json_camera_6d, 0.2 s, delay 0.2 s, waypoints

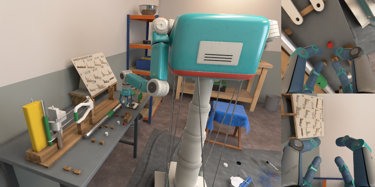R 278 -300 1180, -99 -6 11, 10 -91 39, 42, tips 0 -28 123, 28 0 123, 0 28 123, -28 0 123. L -101 77 1153, -3 92 38, 100 5 -3, 28, tips 0 21 123, 20 0 123, 0 -20 123, -20 0 123. Base. Camera 584, 4 -93 -37
{"right": {"position": [0.278, -0.300, 1.180], "rotation": [-0.075, -0.401, -0.913, 0.098, -0.914, 0.394], "gripper": 0.042, "thumb": [0.000, -0.028, 0.123], "index": [0.028, 0.000, 0.123], "middle": [0.000, 0.028, 0.123], "ring": [-0.028, 0.000, 0.123]}, "left": {"position": [-0.101, 0.077, 1.153], "rotation": [0.046, -0.383, 0.923, 0.998, 0.046, -0.030], "gripper": 0.028, "thumb": [0.000, 0.021, 0.123], "index": [0.020, 0.000, 0.123], "middle": [0.000, -0.020, 0.123], "ring": [-0.020, 0.000, 0.123]}, "base": [0.000, 0.000, 0.000]}

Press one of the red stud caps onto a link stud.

{"right": {"position": [0.278, -0.300, 1.180], "rotation": [-0.075, -0.401, -0.913, 0.098, -0.914, 0.394], "gripper": 0.042, "thumb": [0.000, -0.027, 0.123], "index": [0.027, 0.000, 0.123], "middle": [0.000, 0.028, 0.123], "ring": [-0.028, 0.000, 0.123]}, "left": {"position": [-0.101, 0.097, 1.157], "rotation": [0.045, -0.383, 0.923, 0.999, 0.046, -0.030], "gripper": 0.029, "thumb": [0.000, 0.021, 0.123], "index": [0.020, 0.000, 0.123], "middle": [0.000, -0.021, 0.123], "ring": [-0.021, 0.000, 0.123]}, "base": [0.000, 0.000, 0.000]}
